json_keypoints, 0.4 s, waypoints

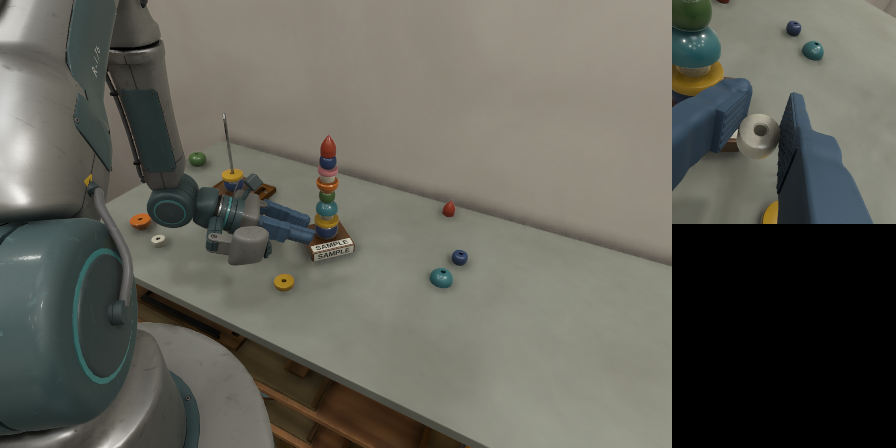R 497 48 883, 51 -76 -39, -83 -56 0, 26. Base. Camera -17 -240 1352, 73 32 -60, 42 -90 4
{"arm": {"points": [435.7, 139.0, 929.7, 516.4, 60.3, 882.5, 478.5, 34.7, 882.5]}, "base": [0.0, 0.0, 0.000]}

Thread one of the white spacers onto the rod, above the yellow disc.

{"arm": {"points": [471.8, 222.9, 975.2, 542.1, 137.3, 928.1, 525.5, 126.0, 928.1]}}
